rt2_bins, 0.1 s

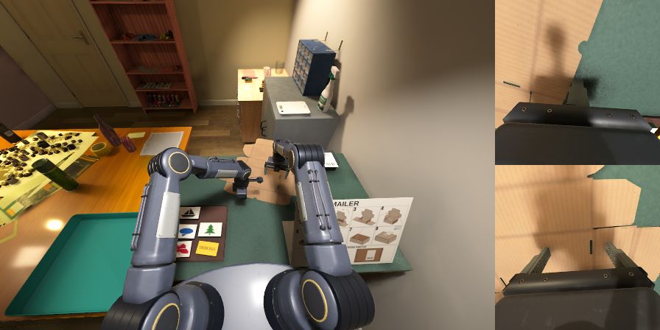R 643 -238 15, 0 0 -100, -35 -94 0, 110. L 511 -29 12, 0 0 -100, -100 10 0, 0. Base. Head -6 48. Camera 49 -8 781, 67 -7 -74, -10 -99 0

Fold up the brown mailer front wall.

0 128 128 128 128 128 128 0 128 128 129 128 128 128 254 128 128 128 128 128
